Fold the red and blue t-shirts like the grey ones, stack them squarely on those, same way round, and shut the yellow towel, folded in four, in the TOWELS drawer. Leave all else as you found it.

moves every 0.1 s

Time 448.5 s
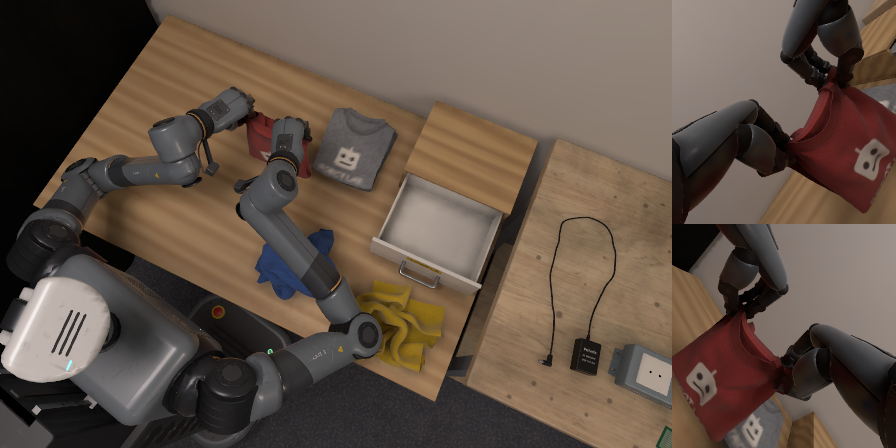C573 R483739376521588543496457590004t515532624i524553626m506553627r487548621e515752268 L456738391517588544430542443002t517468624i524449625m506449626r487452621e357761359

R537497494502499499500 L536497493502499499500
R536497494502499499500 L535498493502499499500
R534499494501499499500 L533498492502499499500
R532500494501499499500 L531499492
R529499494 L528500493501500499500
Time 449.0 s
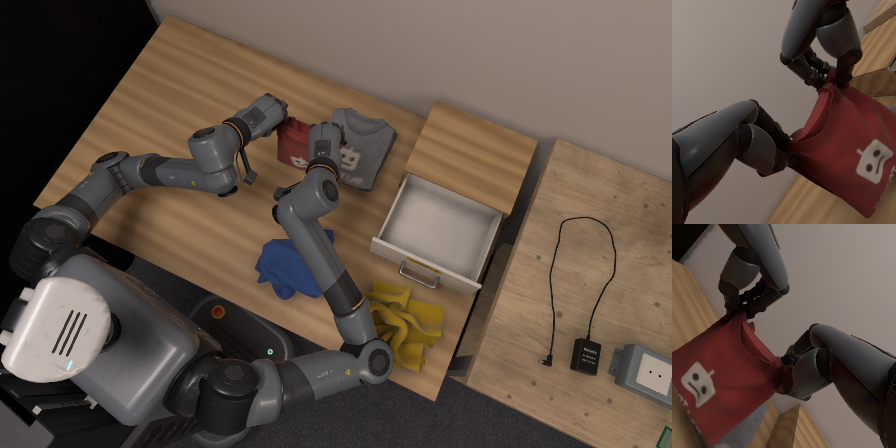C573 R502738373522586545494455589004t515532624i524553626m506553627r487548621e520750256 L475737388517587547431545443002t517468624i524449625m506449626r487452621e375758362

R526500494 L525501494e520494502
R524500494500499500500 L523501494500499499500
R522501495 L521501495
R521501495 L520501495
R520502495e504495487 L519501495500500500500
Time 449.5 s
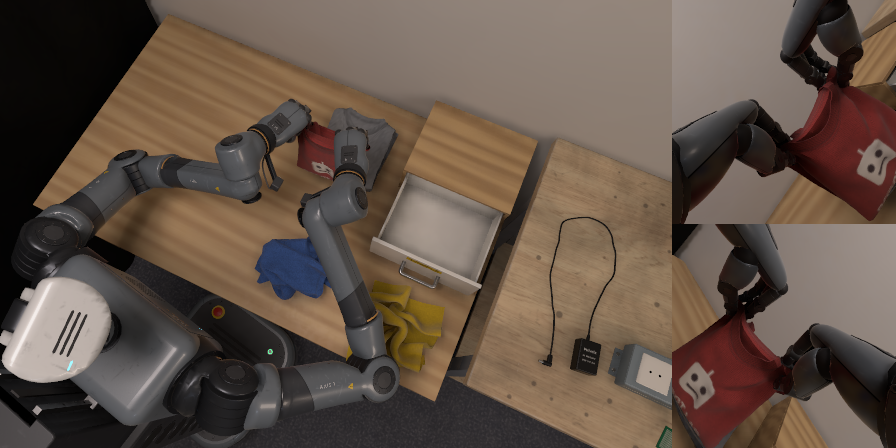C573 R515739370521586546493455589004t515532624i524553626m506553627r487548621e523749249 L487738385517586547432545442002t516468624i524449625m506449626r487452621e386756362

R518502495e504494488 L518501494
R515502496500499500500 L514501496
R508501498 L507501498
hold
R499499500
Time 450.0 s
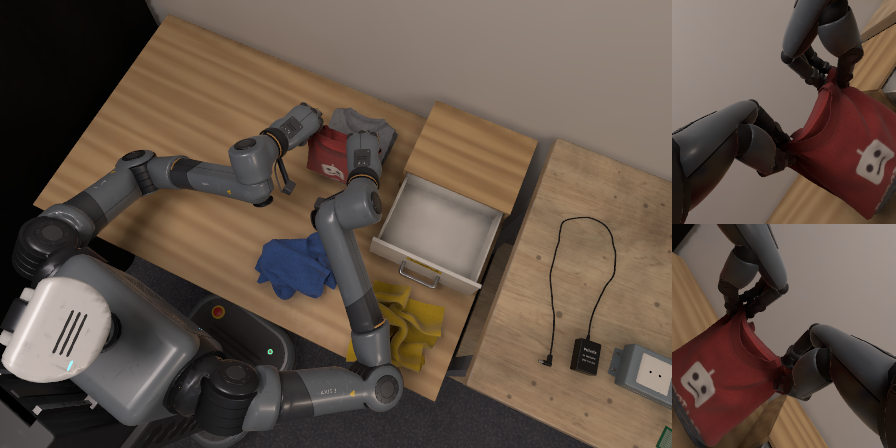C573 R520739369521586546492455589004t515532624i524553626m506553627r487548621e524747245 L492739383517587547432545442002t516468624i524449625m506449626r487452621e391754361

hold
hold
hold
L499499500500499500500
L499499500
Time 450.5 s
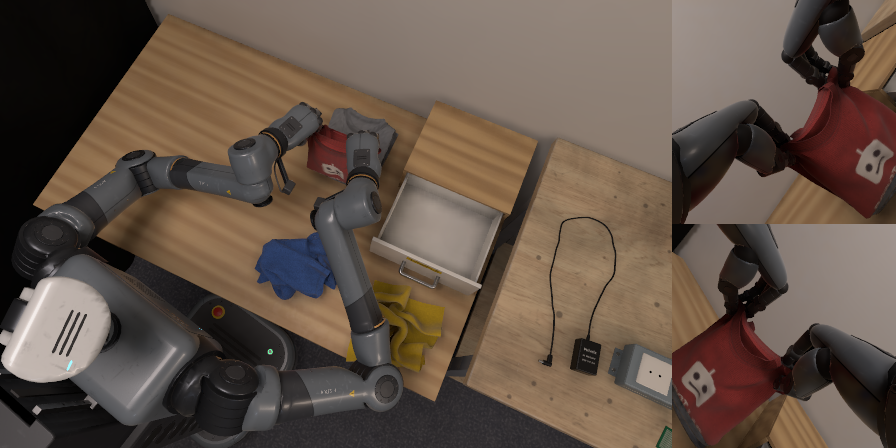C573 R520739369521586546492455589004t515532624i524553626m506553627r487548621e524747245 L492738383517587547433545441002t516468624i524449625m506449626r487452621e391754361

hold
hold
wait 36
R501506501 L501506501
R503512503499500500500 L503512503499500501500
R504514505 L504514505
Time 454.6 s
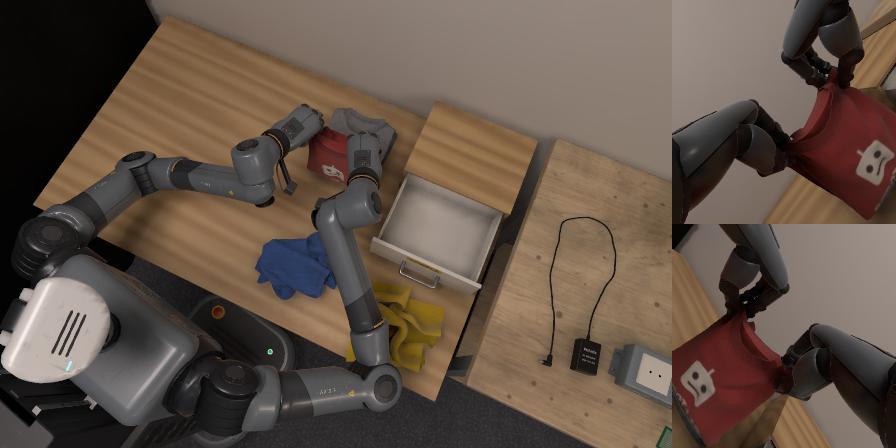C573 R521742370521587545492456589004t515532624i524553626m506553627r487548621e524747245 L493742384516587547432544441002t516468624i524449625m506449626r487452621e391755361

R504514506499500501500 L504514506499500500500
R504515507498501501500 L504514507498500500500
R505514509497500501500 L504514509498500501500
R506513512497500501500 L505513512497500501500
R506512515497500501500 L506513515496500501500
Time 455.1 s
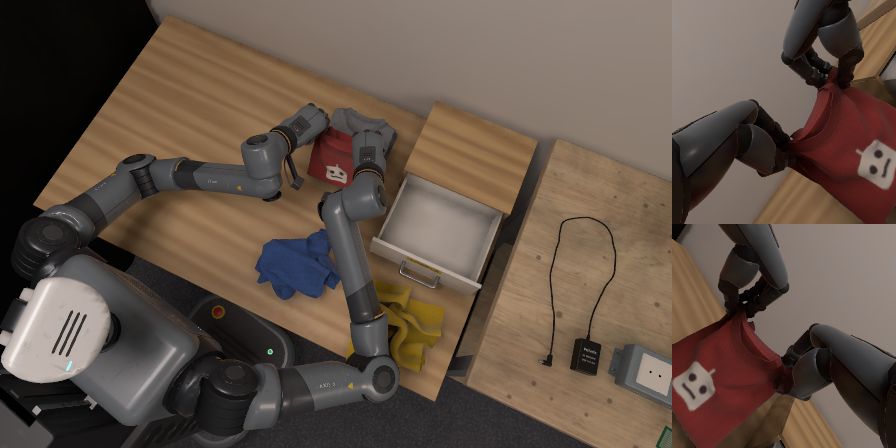C573 R524750375519589541493460591004t515532624i524552626m506553627r487548621e523749249 L496750389515589542432540439002t516468624i524449625m506449626r487452621e390756360

R507512518496500502500 L507512519496500502500
R508513521495500502500 L508513521496500502500
R509515521495500502500 L509515521495500502500
R509516521495500502500t505533487 L509516521495500502500e505493503
R509517521494500502500 L509517521494500502500
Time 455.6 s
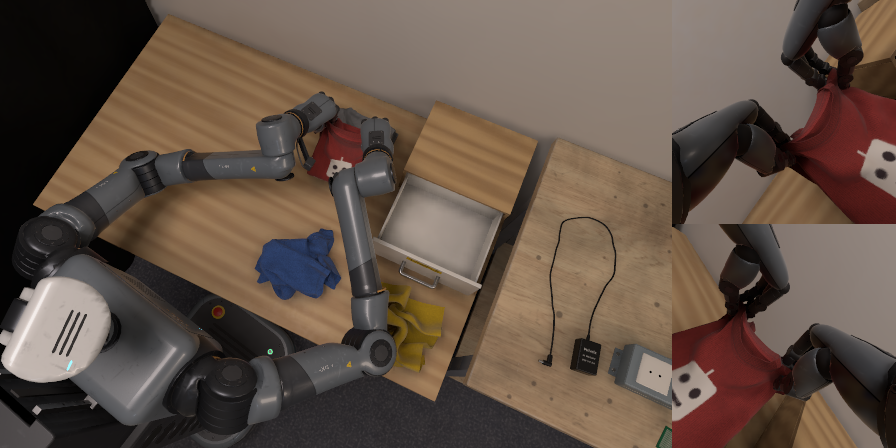C573 R528758385515593533494467594004t515532624i524552625m506553627r487548621e521746260 L500757399511593535430532436002t516468624i524449625m506449626r487452621e393754361

R509518520494500502500 L508518521494500502500
R508518519494500502500 L508519520494500502500
R508519519494500503500t505533486m500485493 L508518519494500502500
R507518518494500502500 L507518518494500502500
R506518516495501502500 L506519516495500502500
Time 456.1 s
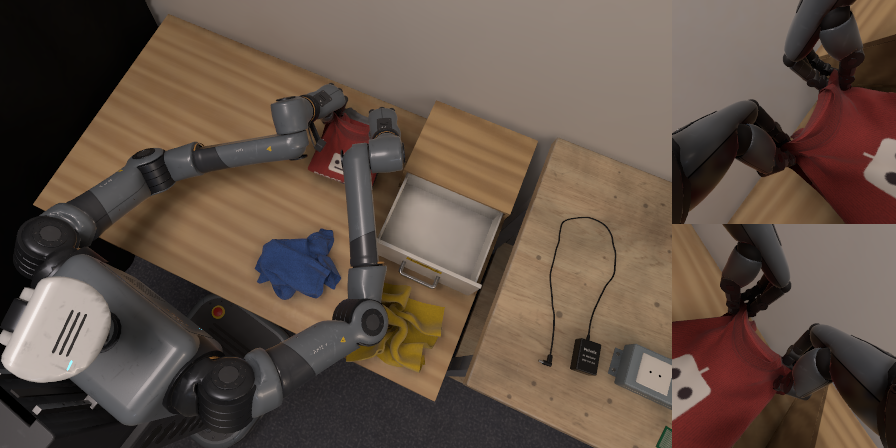C573 R532769396511597521496480598004t515532624i524552625m506553627r487548621e517742274 L505768411507597522429520432002t516468624i524449625m506449626r487452621e399750361

R505518514496501502500i498480491 L505519515495500502500
R505518512496500501500t505534486 L505517513496500502500
R505516511496500501500 L505516511496500501500
R504515510496500501500 L504515510497500501500
R503514509497500501500 L503514509497500501500
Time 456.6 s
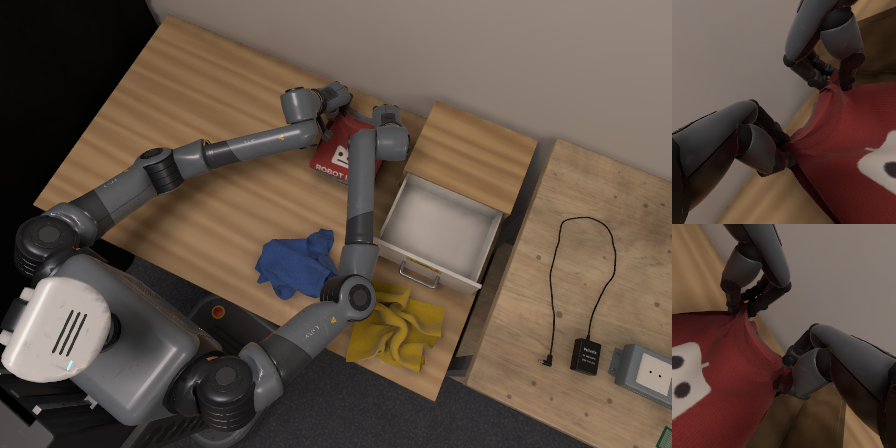C573 R535779403507599513496487599004t515532624i524552625m506552627r487548621e511739286 L507778417503599515429513431002t516468624i524449625m506449626r487452621e404747359

R503513508497500501500 L503513508497500501500
R503513507497500501500 L503513507498500501500
R503512506 L503512506498500501500
R502508503499500500500 L501508504
hold
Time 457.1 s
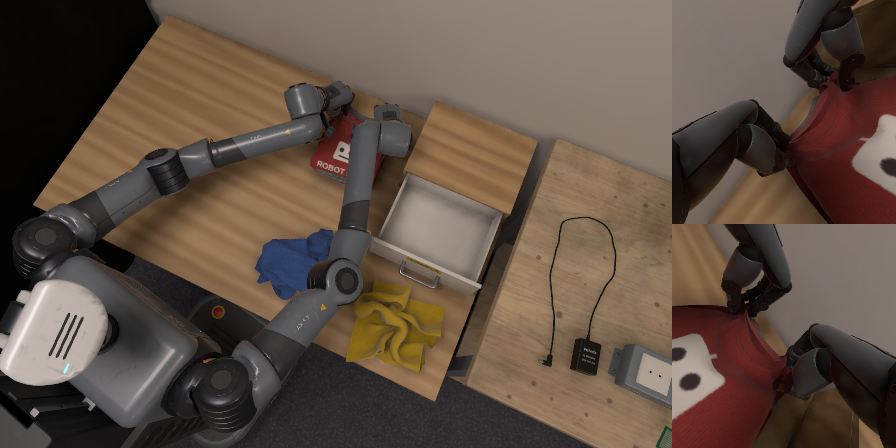C573 R536782405506599510496490599004t515532624i524552625m506552627r487548621e505735293 L508782419502599511428509431002t516468624i524449625m506449626r487452621e409744358

hold
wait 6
R502505501t505533487i499482492m500488493r500501500 L501505502t504470488i499518492m500511494r500499500
R502503502499500501500t503518493i500495497m500500497r499510501 L501503502499500501500t502483494i500502499m500499498r499489501
R502503503498500501500t502496499i502516501m500514499r498522501 L501502503t501505499i502483501m500482499r498479501
R501502503t501481500i502525500m500524499r497528500 L501501503499500500500t500519500i502474500m500476499r497469501
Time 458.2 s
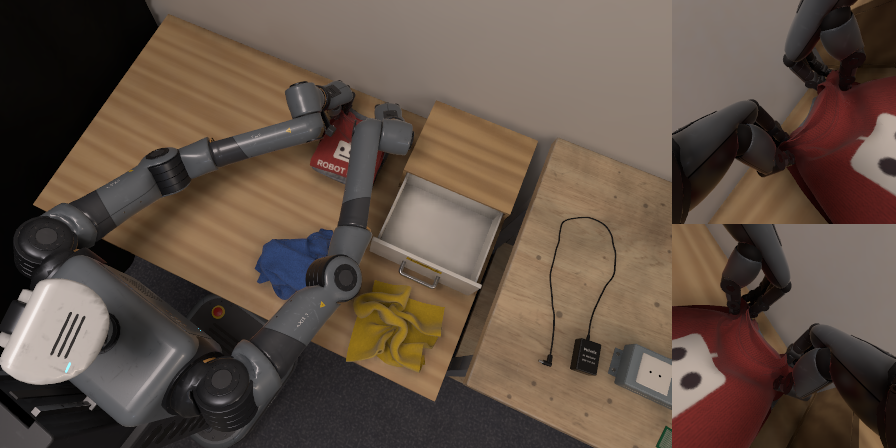C573 R536782405505599509497492600006t515532624i524554626m506556626r487554622e504733295 L508782420502599510428508431004t517467624i524447626m506446626r487446622e410743358

R501500502t501478500i502526499m500521499r498519499 L501500502499500500500t500523501i503473499m500479499r498479499
R500499502t501480499i502516498m500513498 L501499502t500520500i502483499m500486499
R501499502t501485499i501506499m500506499r499505499 L502498502t500513498i501494499r500497499
R501499502t501490499 L501498502t500503499
R501499502 L501499502t500497500i500501500r500499500
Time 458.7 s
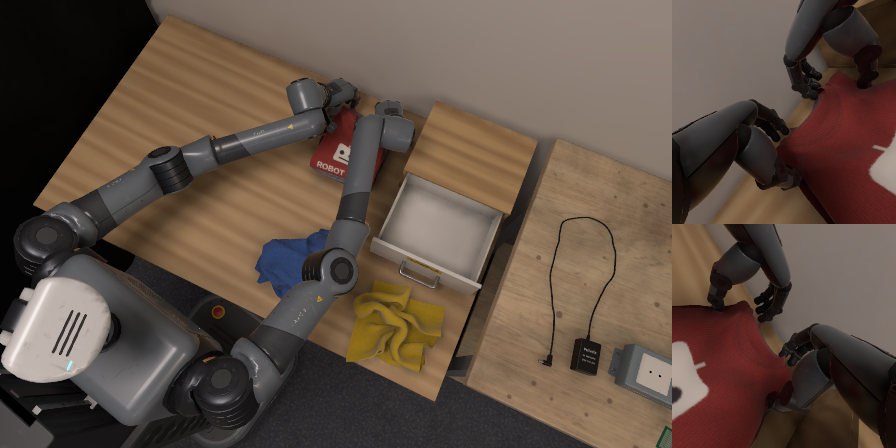C573 R537782407505600508497492600056t517508623i527581624m506580625r485579621e502731298 L509782421501600509428507431056t517492623i527420625m506420625r485421621e411742358

R501499503t500499499i500499500 L501499503t500493501i500502500m500501500r500504500
R501500504t500501500 L501499504t500487500i500505500m500504500r500505500
R500498504t500503500 L501497504t501482498i499509499m500506499
R501488502503500502500t499505501 L499489503501500497500t500502500i500498500m500499500r500496500
R502479499505500503500t499506501 L497480501502500494500
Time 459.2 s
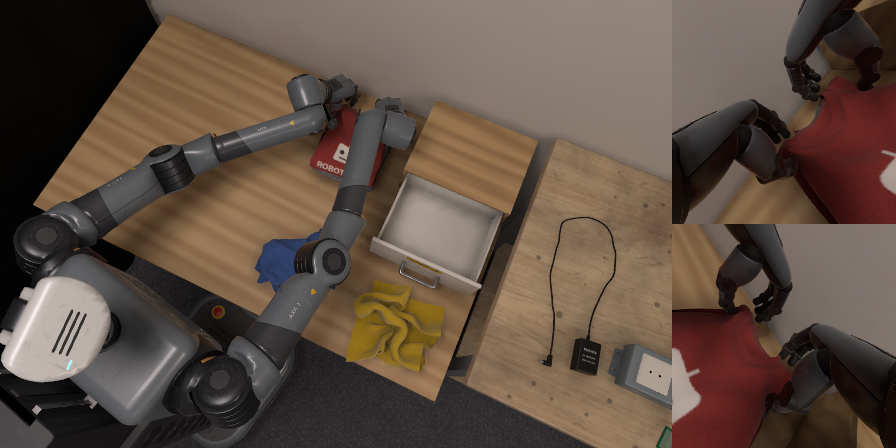C573 R537781409505600508496492600056t517508623i527580624m506580625r484580621e500728300 L510780423502600509428508431035t517476623i526426624m506424624r485425621e411741358

R503476496506500503500 L494478500502501493500
R502476495506500504500 L494479499501501493500
R501480494 L491483500t500501500
R500484493501500501500t500501500 L489487499e486502507
R498485489 L485487497e483503508
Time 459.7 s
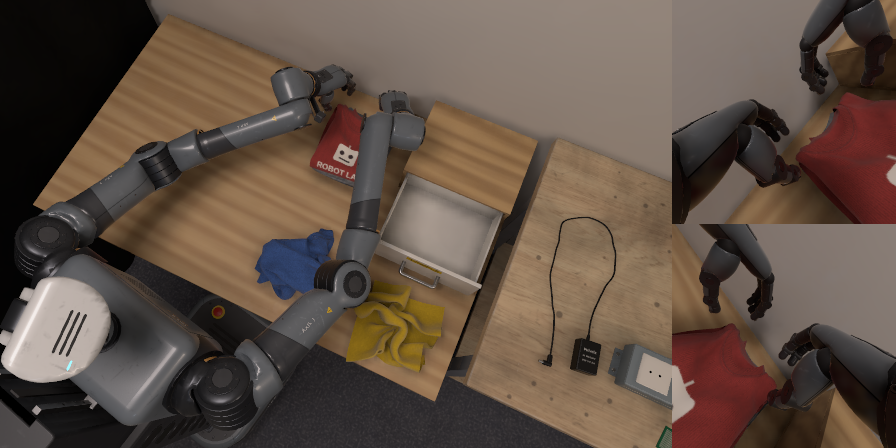C573 R538768406500599517497483599051t517513624i527580624m506580625r484580621e509732291 L506769423512599512429517432050t517486624i527420625m506420625r484420621e402744362

R497484484 L480488494
R495483479499501500500 L474487490499499501500
R493484474 L469488487
R490486469 L464489484
R488488466499500501500 L459491482
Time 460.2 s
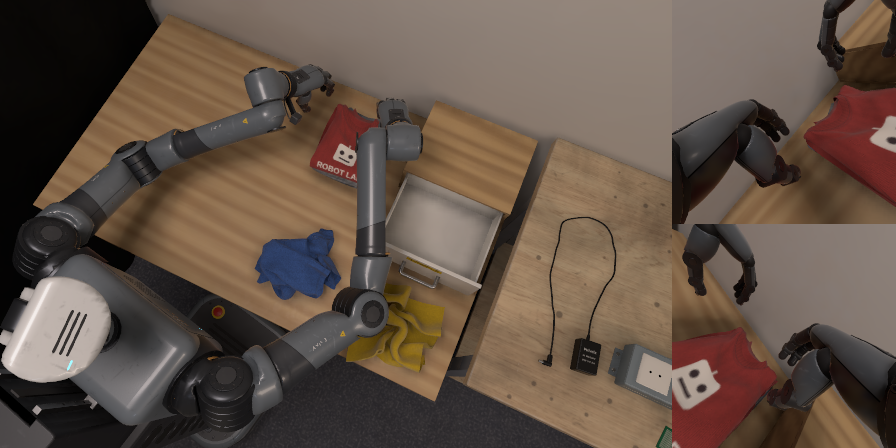C573 R535760394500599516498484599050t517513623i527580624m506580625r484580621e518737277 L491762417512599512430516431050t517486624i527420625m506420625r484420621e388751365

R487489463499501501500 L456492480499500501500
R486491461 L454493478
R486493460499500500500e511506463 L455495478
R486496461498500500500e509503464 L456497478499500501500
R486497464 L459498479498499502500
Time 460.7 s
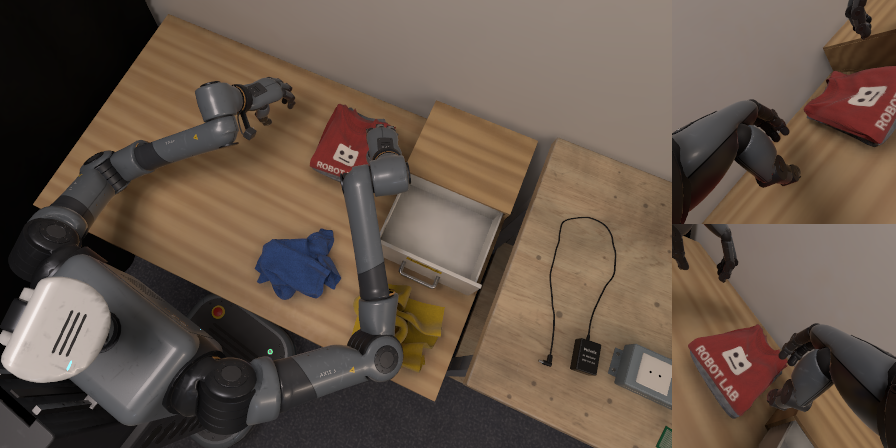C573 R527756372501599515500485599050t517513623i527580624m506580625r484580621e524742257 L466759405511599511430516431050t517486624i527420625m506420625r484420621e366759362

R487498466499500501500 L461499481
R488499468 L463499482
R489500472499500501500 L467499483e470503491
R493500483 L480500490
hold
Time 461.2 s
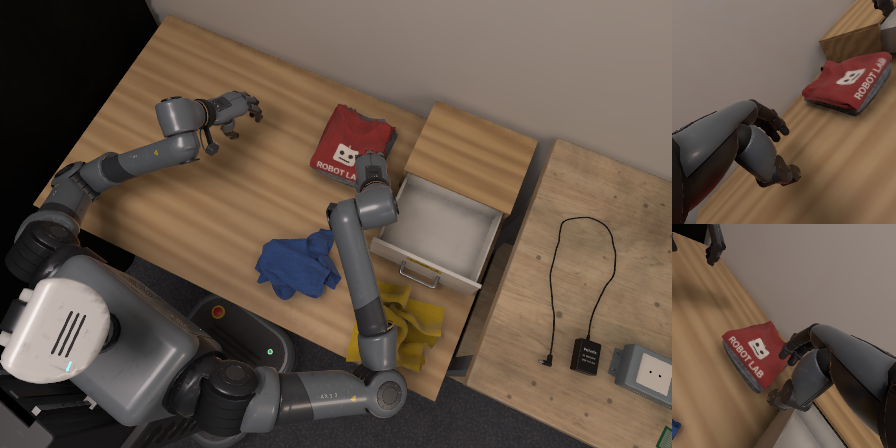C573 R521755357500599515500485599050t517513623i527580624m506580625r484580621e526744242 L449758396510599511430515430050t517486624i527420625m506420625r484420621e351762357

hold
hold
hold
hold
R500499499
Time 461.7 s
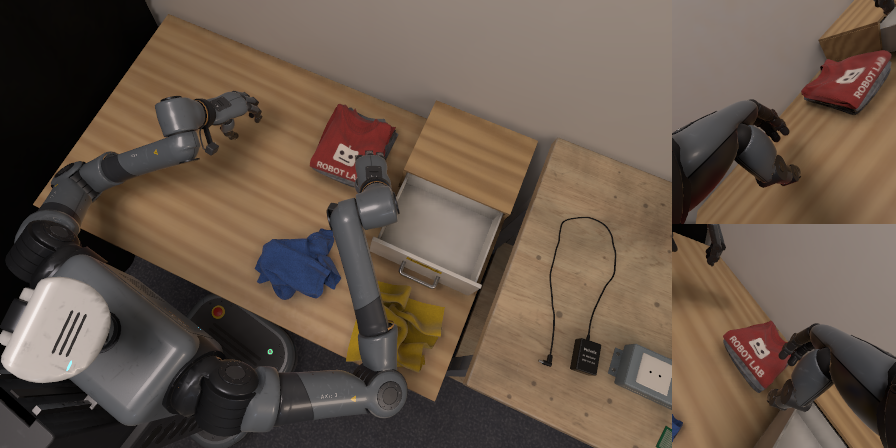C573 R521755357500599514500486599050t517513623i527580624m506580625r484580621e526743242 L448759396510599510430514430050t517486624i527420625m506420625r484420621e351762357

L500500500
hold
hold
R498499490501497500500t500503500i500498500m500498500r500498500
R497500479502493500500t500505500
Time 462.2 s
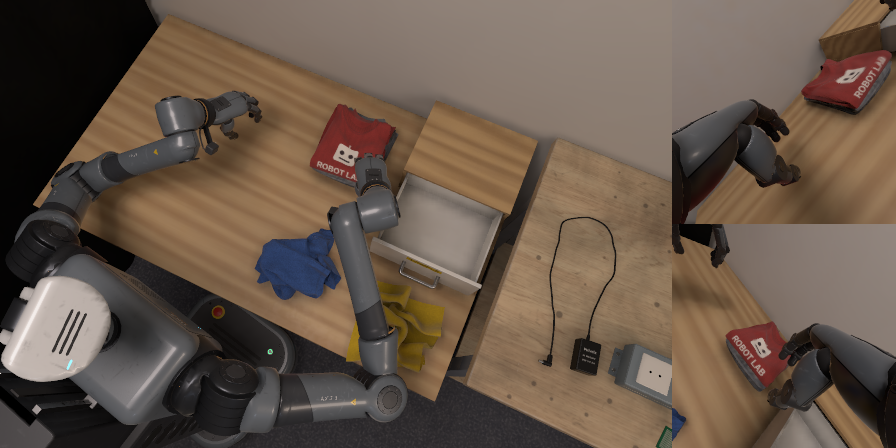C573 R520755354500599515496485599048t517515623i526579624m506579625r485579621e526743240 L448759397510599510430514430050t517486624i527420625m506420625r484420621e351762357

R497500473502490501500t500502500m500498500
R497500471502489501500t500505500i500497500m500498500
R496500469502488501500t500499500i500499500m500499500
R496500466503487501500
R496500462503485501500
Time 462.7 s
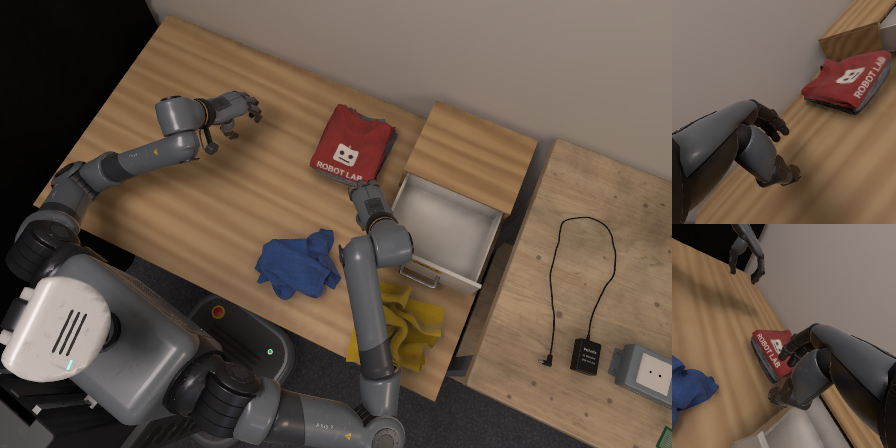C573 R519755339495598519477480595044t517517624i526577625m506577625r485578621e524743223 L448759397510599510430514430050t517486624i527420625m506420625r484420621e351762357

R497500460504484501500
R498501460504483502500
R498504460504483503500
R499510461505483504500
R500516463505484505500
